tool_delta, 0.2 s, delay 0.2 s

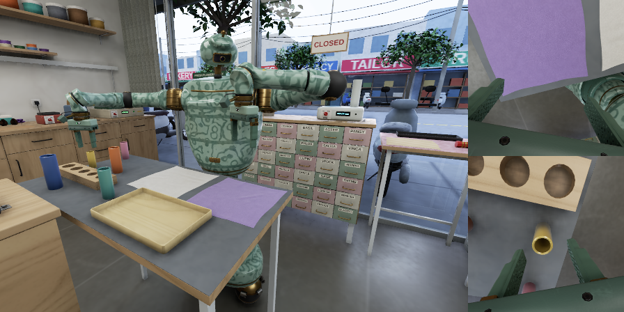R -694 232 999, -1 100 2, -99 -1 10, 57. L 31 162 745, -1 100 0, -50 -1 86, 110. Base. Camera 346, 0 28 96, 100 1 0

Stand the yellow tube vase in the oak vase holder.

R501494552500500500500 L500500500 B500500500
